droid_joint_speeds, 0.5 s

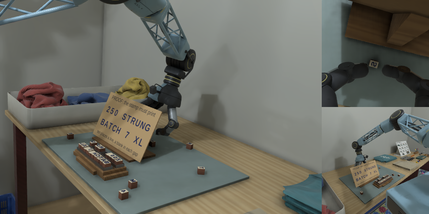R joints 21 68 51 81 -46 76 -79, 743 123 62, -34 -9 -94, -44 89 8, 23, tips 0 -24 158, 30 124 157, 0 22 160, -30 123 159. Torso joints 515. Base. Camera 288 -922 443, 40 88 -25, 92 -39 8

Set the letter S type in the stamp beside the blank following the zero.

[-0.01, 0.02, -0.02, -0.01, -0.01, -0.02, 0.00, 0.85, 0.000, 0.000, 0.000, 0.000, 0.000, 0.000, 0.000, 0.000, 0.000, 0.000, 0.000, 0.000, 0.000, 0.000, 0.000, 0.000]
